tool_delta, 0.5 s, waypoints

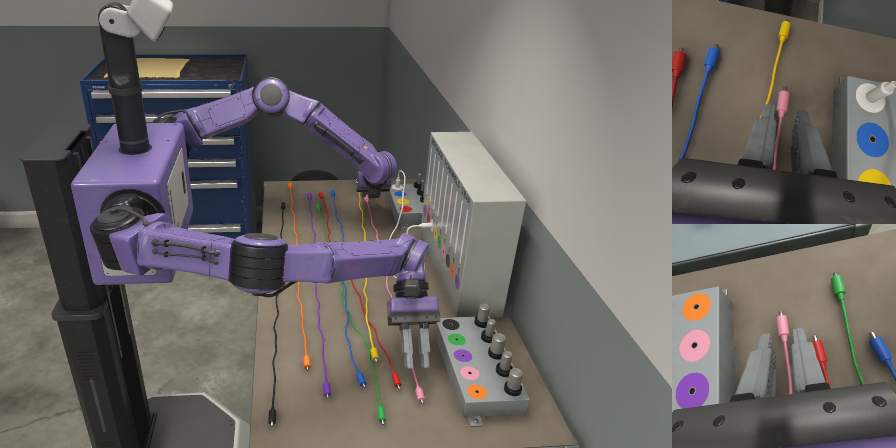R 170 782 840, 6 71 -70, -100 0 -8, 20. L 114 783 1570, -6 71 71, 100 1 8, 20. Base. Camera 1684, 1 50 87, 100 -2 0

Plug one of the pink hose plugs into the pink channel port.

R506498528500500500500 L510499538500500500500 B500500500
